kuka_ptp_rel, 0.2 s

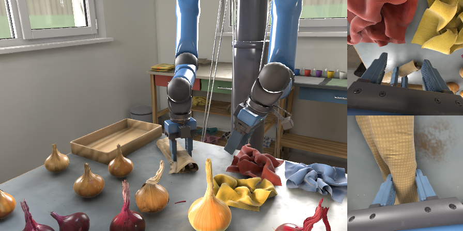R joints -31 28 64 0 -92 -25, 528 50 15, 0 0 -100, -83 56 0, 42. L joints 15 16 93 27 -112 -96, 520 241 97, 3 -42 -91, 100 0 3, 70. Torso joints 656. Base. Camera 1262 589 452, -75 -58 -31, -60 80 -3

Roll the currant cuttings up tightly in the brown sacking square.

R: PTP_REL {A1 -0.38, A2 0.25, A3 -0.26, A4 -0.02, A5 -0.06, A6 -5.04}
R: GRIP(41.3)
